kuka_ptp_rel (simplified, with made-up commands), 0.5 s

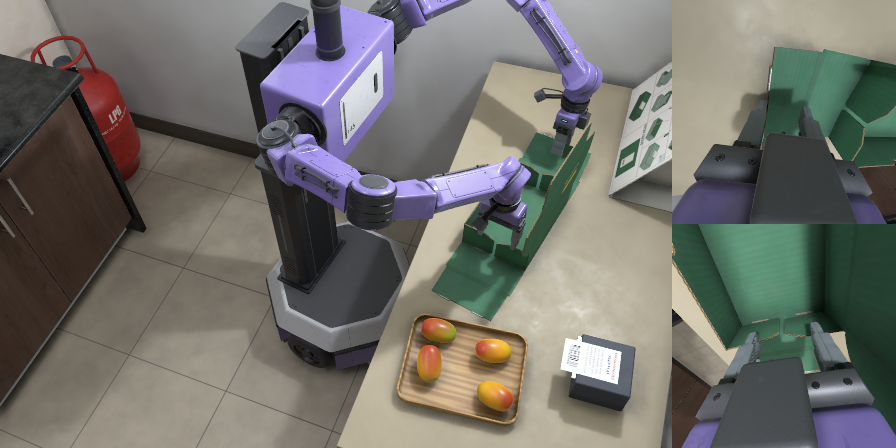R joints 105 22 65 88 -51 -84 -2, 528 -66 886, 1 1 -100, 100 -6 1, 73. L joints 117 46 36 86 -37 -66 33, 550 311 851, 0 -17 -98, -6 -98 17, 47. Torso joints 720. Base. Camera 785 -1059 2251, -36 49 -79, 86 51 -7

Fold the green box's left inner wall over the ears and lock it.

R: PTP_REL {A1 0.00, A2 -0.07, A3 0.00, A4 -0.04, A5 0.02, A6 -0.02, A7 0.03}
R: GRIP(73.9)
L: PTP_REL {A1 5.13, A2 -5.60, A3 -0.86, A4 4.35, A5 0.52, A6 -0.26, A7 8.05}
L: GRIP(46.2)
